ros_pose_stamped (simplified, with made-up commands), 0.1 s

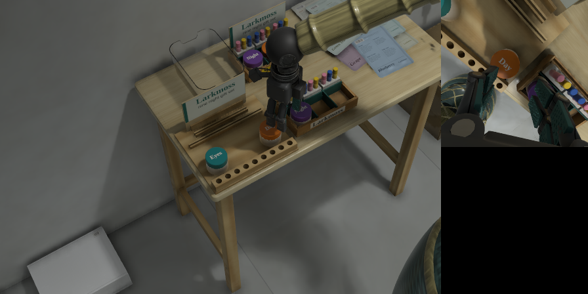R 686 104 102, 0 0 -100, 60 -80 0, 63. Camera -191 521 1324, 56 -16 -81, -35 -93 -6
pose: {position: {x: 0.6855, y: 0.1044, z: 0.1019}, orientation: {x: 0.949, y: 0.314, z: 0.001, w: 0.002}}
gripper: {position: 0.0625}

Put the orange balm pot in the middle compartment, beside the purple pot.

pose: {position: {x: 0.6779, y: 0.1218, z: 0.0977}, orientation: {x: 0.928, y: 0.372, z: -0.002, w: -0.001}}
